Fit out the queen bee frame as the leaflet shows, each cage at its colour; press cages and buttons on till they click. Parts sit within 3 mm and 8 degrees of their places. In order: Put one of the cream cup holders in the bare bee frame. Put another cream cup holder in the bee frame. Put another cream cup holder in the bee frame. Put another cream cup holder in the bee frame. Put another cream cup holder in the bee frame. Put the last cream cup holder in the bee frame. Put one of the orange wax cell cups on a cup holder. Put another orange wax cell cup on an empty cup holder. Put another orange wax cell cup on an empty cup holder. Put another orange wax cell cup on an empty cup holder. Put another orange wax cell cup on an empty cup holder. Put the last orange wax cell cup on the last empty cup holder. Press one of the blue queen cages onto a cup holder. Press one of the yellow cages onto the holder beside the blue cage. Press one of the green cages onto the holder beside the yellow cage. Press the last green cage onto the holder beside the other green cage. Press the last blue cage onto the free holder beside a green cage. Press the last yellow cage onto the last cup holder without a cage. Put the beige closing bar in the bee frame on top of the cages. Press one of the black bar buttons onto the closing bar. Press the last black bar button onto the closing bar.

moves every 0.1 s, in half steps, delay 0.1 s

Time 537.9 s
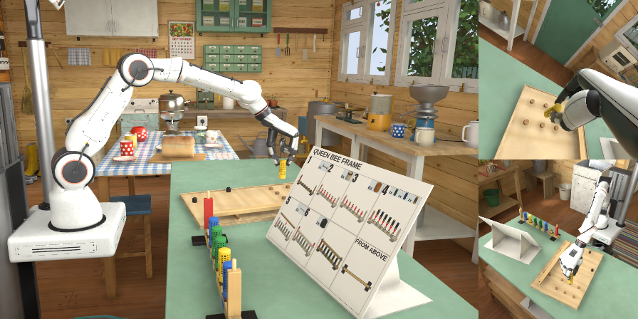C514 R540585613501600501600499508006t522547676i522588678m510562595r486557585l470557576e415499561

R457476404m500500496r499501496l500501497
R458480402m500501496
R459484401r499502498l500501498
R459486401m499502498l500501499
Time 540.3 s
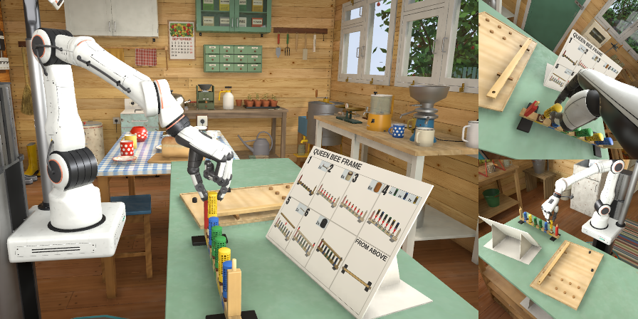C514 R483583500501600500600499508007t522547676i522588678m509564589r486561580l469559572e366486545

R497506499
R498502501
hold
hold
hold
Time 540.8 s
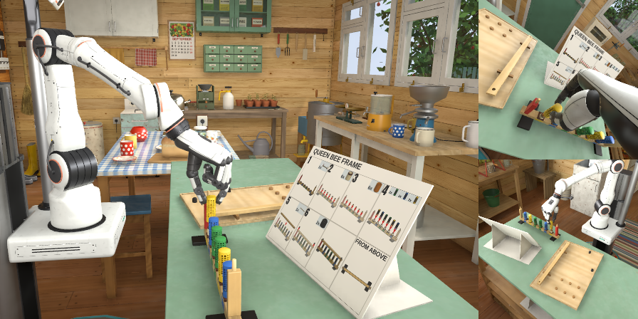C514 R483584500500600500600500508007t522547676i522588678m509564589r486561580l469559572e366486545

R495502503499498498500
R493506504497498495500
R492510503
R495514503
R497518502
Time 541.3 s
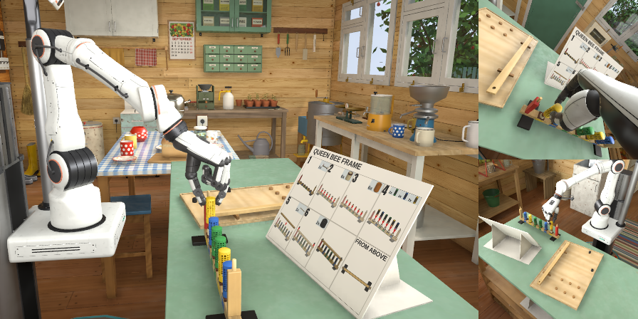C514 R482586500502600498600498509007t522547676i522588678m509564589r486561580l469559572e365486546

R497518502
R497516502
R498514501
hold
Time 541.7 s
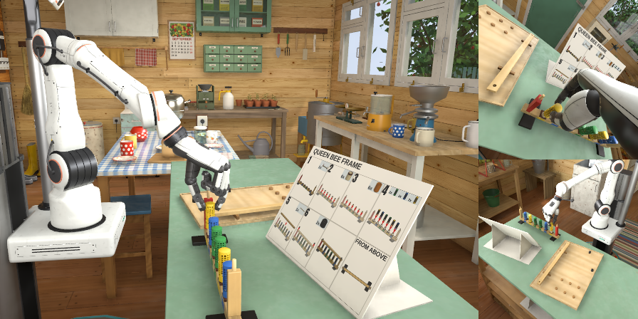C514 R482589500502600498600498509007t522547676i522587678m509564589r486561580l469559572e367486545

R498504501
hold
hold
R498508504
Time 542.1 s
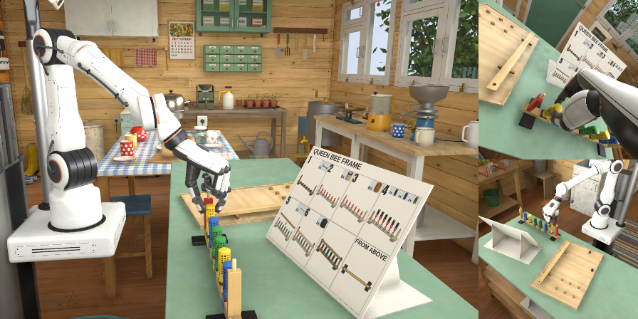C514 R482590500502600498600498509007t521547676i522587678m509564589r486561580l469559572e367486545

R497516502
R497518502
R498516501
R498512501
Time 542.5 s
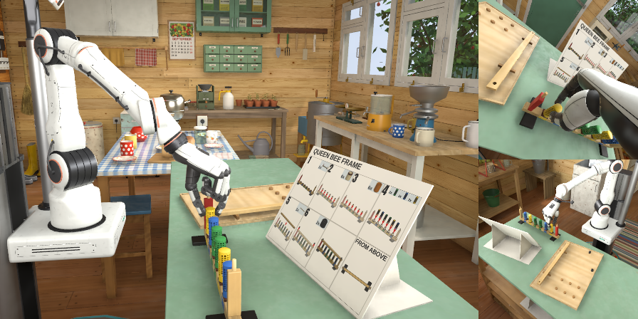C514 R482593500502600498600498509007t522547676i522587678m509564589r486561580l469559572e368486544

R497508502
hold
hold
R497500499500500500500
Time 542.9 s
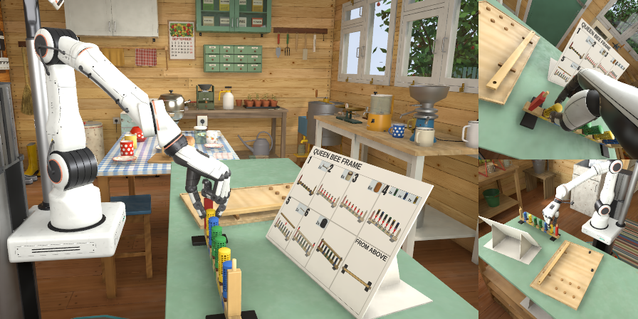C514 R482594501502600498600498509007t522547676i522588678m509564589r486561580l469559572e368486544

R497496499
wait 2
Rt501512497i502488497
Rt500504499i500496499
Rt500499500i500501500
Rt500499500i500501500
Rt500498500i500501500
R497496502t500498500i500502500
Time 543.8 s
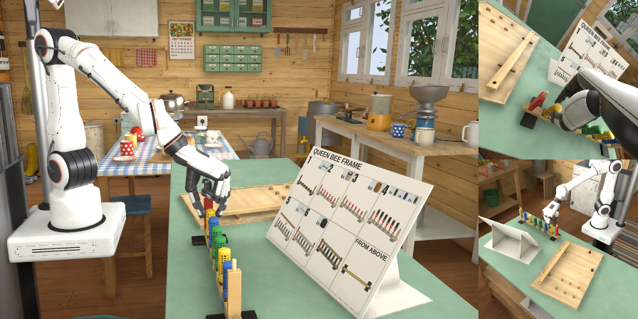C514 R482594500502600499600498509010t522545676i522590678m509564589r486561580l469559572e368486544

R497488502t500493500i500505500m500499502r500499502l500499502
R499476506t500493500i500507499m500501505r500498506
R506466513i499505500m500500507r500498505l501497507
R513460520i499501500m500496508r500498509l501499504
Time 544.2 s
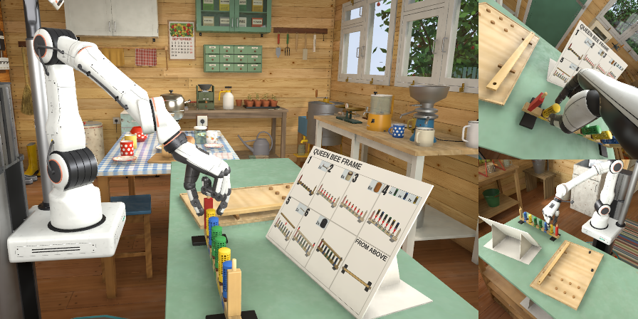C514 R482590501502600498600498509020t522539676i522596678m509564593r486559584l469558574e366486545

R516460525t500499500m500498509l501498507
R516466525r500499506l501499506
R512476523i500499500m500502505
R508484516m500500503r500500502
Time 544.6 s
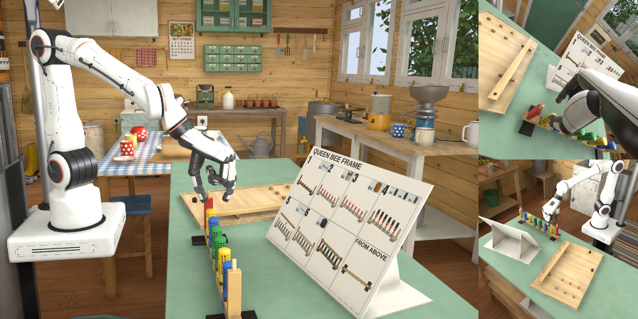C514 R486583506502600498600498509020t522538676i521597678m509562602r486557592l470556583e364486545

R503492508m500500503l500500501
Rr500500501
hold
hold
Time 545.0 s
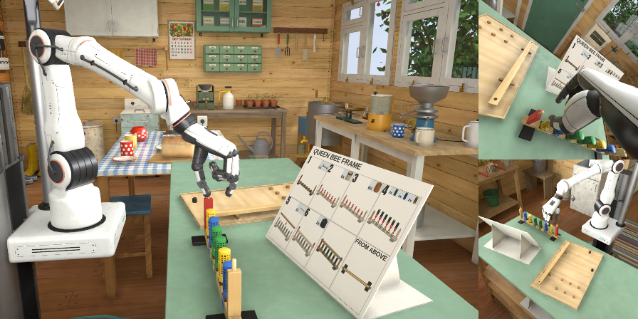C514 R487581507502600499600498509020t522537676i521597678m509562605r486557594l469556584e364486545

Rt500498501i500502501
Rt499487503i499515503
Rt500470503i499533502
Rt500459500i500538499
Rt501465497i501534495
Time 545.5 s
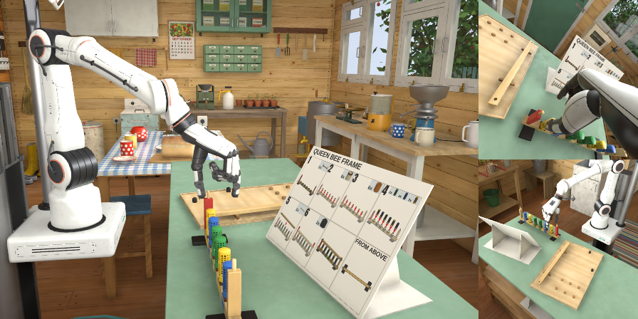C514 R487581507502600499600498509066t521508680i520629681m509562605r486557594l469556584e364486545

Rt500476496
hold
hold
Ri500501500
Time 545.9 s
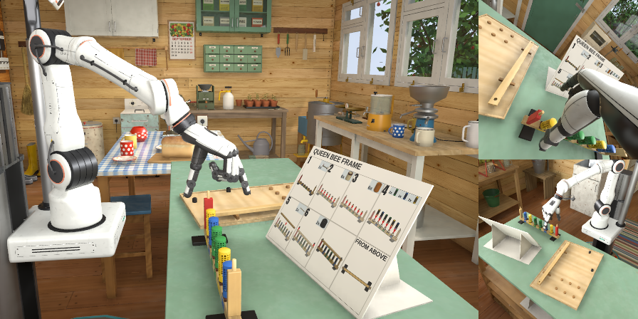C514 R487581507502600499600498509098t521485675i521648676m509562605r486557594l469556584e364486545

Rt500505501i500495501
R502500511499506498500t500510502i500487502
R511504521499512498500t500515501i500483501
R516508530500518500500t500513500i500487500
